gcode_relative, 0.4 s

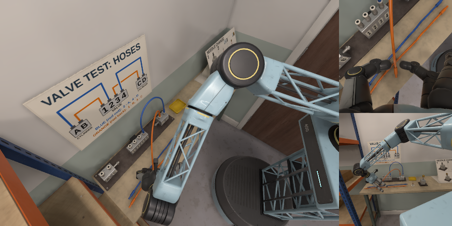R 746 237 74, 31 -52 -80, -93 -34 -14, 19, tips 0 -22 158, 30 125 157, 0 20 160, -30 123 159. Camera 624 401 831, 16 -55 -82, -96 -30 1

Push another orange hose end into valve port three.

G91 G1 X1.5 Y25.3 Z-15.8 A0.8 B7.5 C-5.7 S19.1
